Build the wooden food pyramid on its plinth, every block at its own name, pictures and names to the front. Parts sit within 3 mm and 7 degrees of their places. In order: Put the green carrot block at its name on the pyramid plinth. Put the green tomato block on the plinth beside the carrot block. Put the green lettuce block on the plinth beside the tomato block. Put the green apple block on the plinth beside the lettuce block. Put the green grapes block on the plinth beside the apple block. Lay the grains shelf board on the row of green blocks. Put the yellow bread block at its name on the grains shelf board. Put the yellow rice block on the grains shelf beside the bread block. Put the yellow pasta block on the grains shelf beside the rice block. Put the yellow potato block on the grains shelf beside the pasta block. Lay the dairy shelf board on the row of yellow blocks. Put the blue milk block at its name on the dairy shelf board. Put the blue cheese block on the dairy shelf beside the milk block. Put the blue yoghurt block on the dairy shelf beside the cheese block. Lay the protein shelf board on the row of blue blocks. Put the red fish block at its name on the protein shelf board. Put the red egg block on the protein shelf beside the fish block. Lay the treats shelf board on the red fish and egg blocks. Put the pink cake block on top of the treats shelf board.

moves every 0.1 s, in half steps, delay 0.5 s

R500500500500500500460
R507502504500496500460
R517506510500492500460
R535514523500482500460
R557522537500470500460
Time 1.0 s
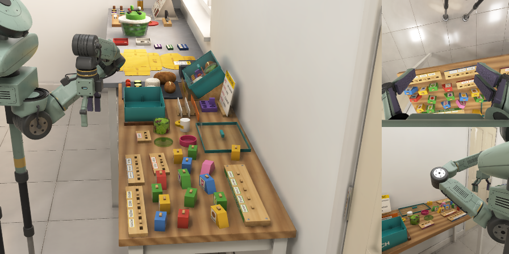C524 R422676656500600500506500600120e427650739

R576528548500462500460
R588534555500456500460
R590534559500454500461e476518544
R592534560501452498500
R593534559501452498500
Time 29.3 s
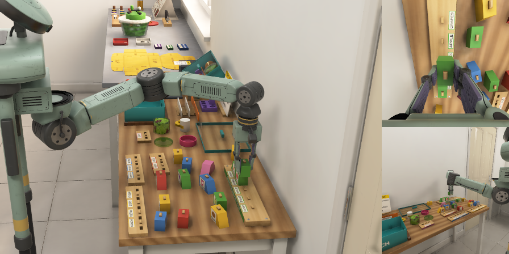C524 R550708642499600500401499487031e471656685

R500520500
R500532500
R500536500
R500540500
R500538500
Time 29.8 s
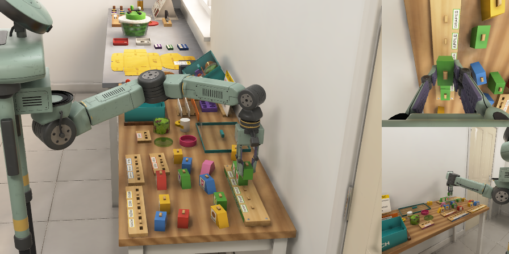C524 R551710642500600500401500487031e472657685

R500530500
R500518500
R500514500
R500512500
R500508500
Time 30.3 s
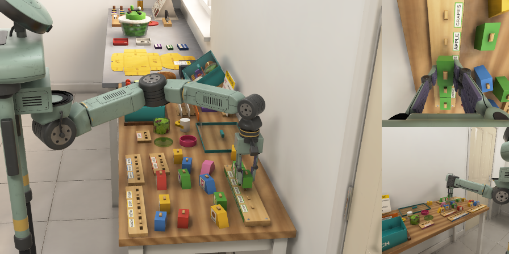C524 R551719642500600500401500487031e472660686

hold
R500504500500500500500
hold
R500504500500500500512
hold
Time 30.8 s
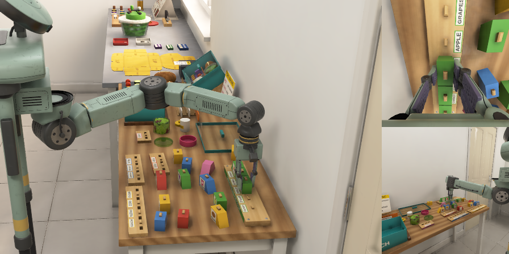C524 R551723642500600500401500487031e472663686

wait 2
R500496500
R500488500
R500474500
R497452498
R491438492
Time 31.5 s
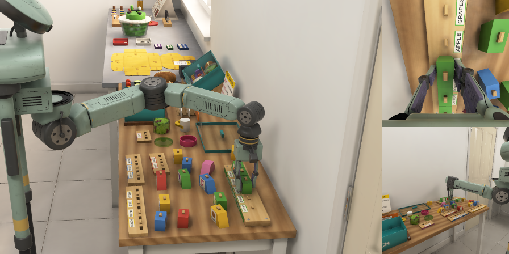C524 R551724642500600500401500487043e472663686

R470442472500498500500
R448456455
R431476440500496500500
R425494434
R433514441499496502500
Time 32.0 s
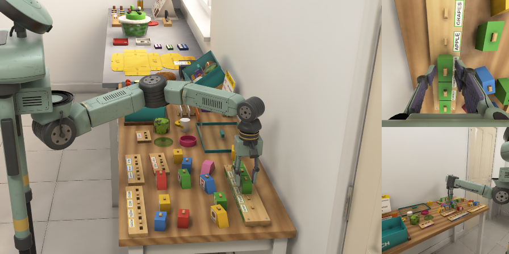C524 R551718642500600500401500487043e472661686

R444528450
R465532469
R485526486
R497516498
hold
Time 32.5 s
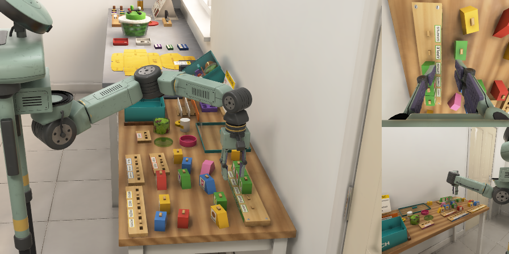C524 R537709630501600500401501485043e468654688

hold
R500500500
hold
hold
R501510498
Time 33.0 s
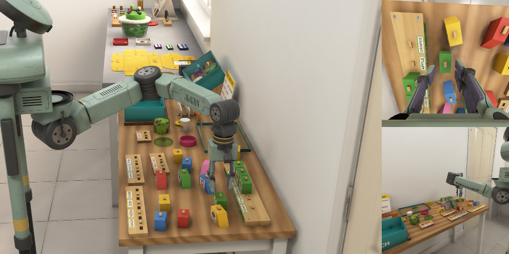C524 R529715623500600500401500484043e468655689

R501524498
R501540498
R500546500
R500544500
R500534500
R500524500
R500516500
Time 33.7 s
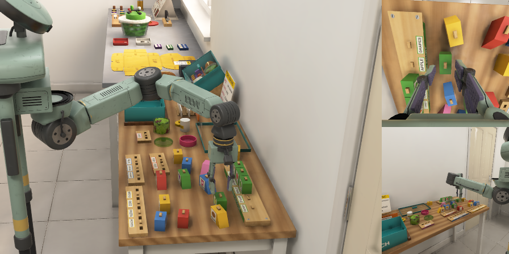C524 R529717622500600500401500484043e469656689

R500506500
hold
R500500500500498500460
R500500500500498500460
R500500500500500500460
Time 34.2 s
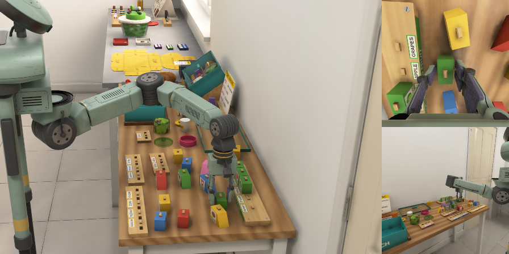C524 R529727622500600500401500484043e470661690

R500500500500500500464
hold
hold
hold
hold
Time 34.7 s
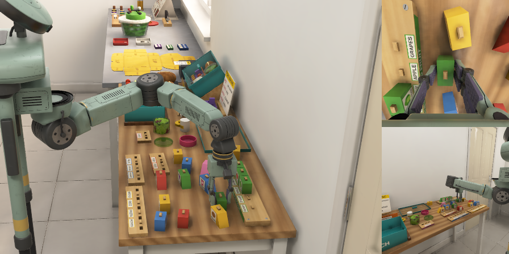C524 R529728622500600500401500483036e470661690

hold
hold
R500488500
R500472500
R500446500
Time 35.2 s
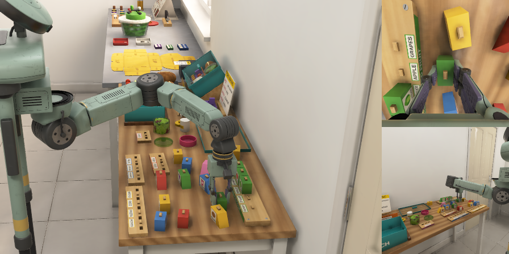C524 R529728622500600500401500483031e470661690

R502424501
R512414503502502501500
R529418506
R558444512500504500500
R584470520500504500500
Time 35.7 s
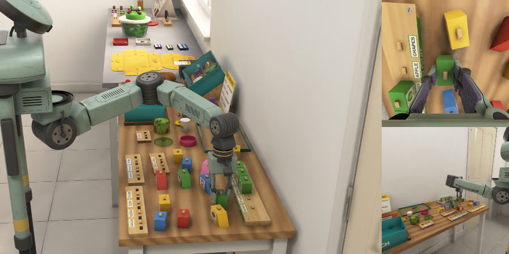C524 R529724622500600500401500483031e469660690

R592498523501504498500
R580516518501504498500
R554524511
R526524507
R510516503
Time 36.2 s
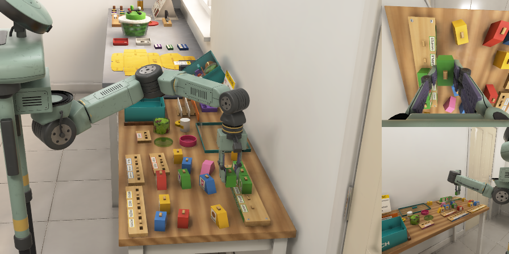C524 R538706624500600500401499485031e470652685

hold
hold
hold
hold
R500508500500502500500
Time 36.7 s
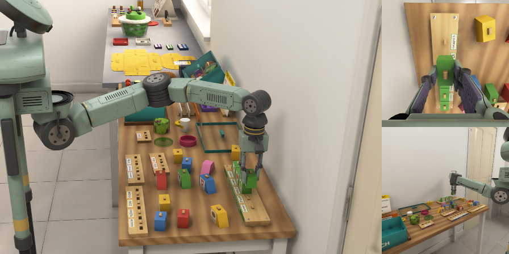C524 R553709628499600500401499487031e477656675

R500520500
R500532500
R500538500
R500540500
R500536500
R500528500
R500518500
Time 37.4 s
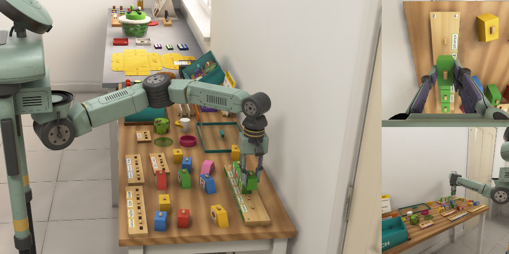C524 R553712628500600500401500488031e477658676

R498514499
R500512500
R500510500
hold
hold
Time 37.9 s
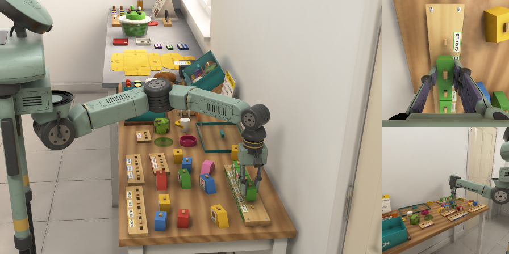C524 R553721628500600500401500488031e477662677

R500502500500500500512
hold
hold
R500500500
hold
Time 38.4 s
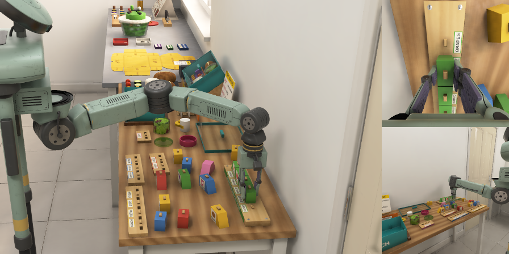C524 R553723628500600500401500488031e477663677

hold
R500494500
R500484500
R499464502
R496444502
R479436511500498500500
